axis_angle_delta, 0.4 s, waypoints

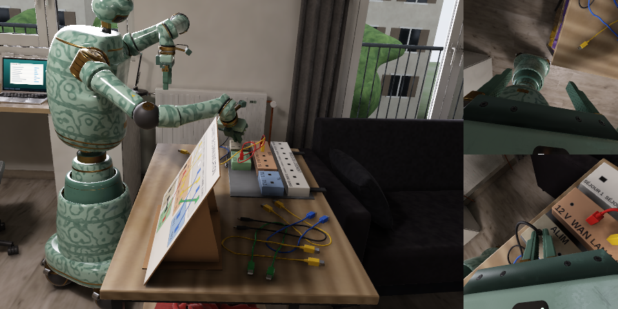R 644 -169 52, 31 54 -78, 87 -49 0, 10. L 346 -50 240, 0 0 -100, 0 -100 0, 110. Base. Camera 538 -1719 582, 5 93 -36, 100 -3 6

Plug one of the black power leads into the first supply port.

right position: -0.1 -0.2 0.0; rotation: -0.69 0.73 0.00 0.5; gripper: 2.5
left position: 0.0 0.0 0.0; rotation: 0.28 -0.96 0.09 0.1
base: 0.0 0.0 -0.1
